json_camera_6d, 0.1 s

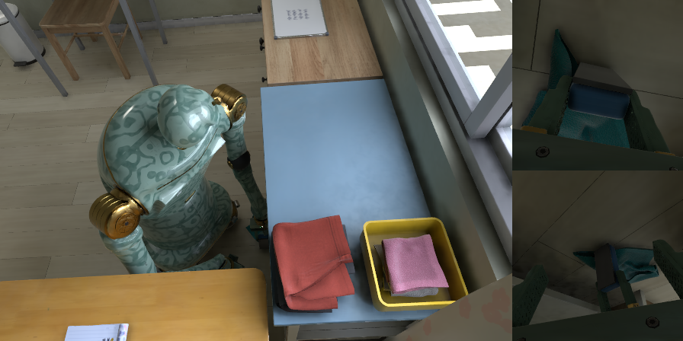R -81 414 1532, 31 23 92, -85 -37 37, 105. L 35 327 1699, 7 77 63, -100 5 5, 50. Base. Camera 1695, -6 -55 -83
{"right": {"position": [-0.081, 0.414, 1.532], "rotation": [-0.428, 0.900, -0.080, -0.851, -0.372, 0.372], "gripper": 0.105}, "left": {"position": [0.035, 0.327, 1.699], "rotation": [-0.012, 0.633, -0.774, -0.997, 0.048, 0.055], "gripper": 0.050}, "base": [0.000, 0.000, 0.000]}

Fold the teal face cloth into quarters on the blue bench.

{"right": {"position": [-0.081, 0.414, 1.532], "rotation": [-0.429, 0.900, -0.080, -0.851, -0.372, 0.371], "gripper": 0.105}, "left": {"position": [0.035, 0.306, 1.717], "rotation": [-0.009, 0.650, -0.759, -0.997, 0.049, 0.053], "gripper": 0.039}, "base": [0.000, 0.000, 0.000]}
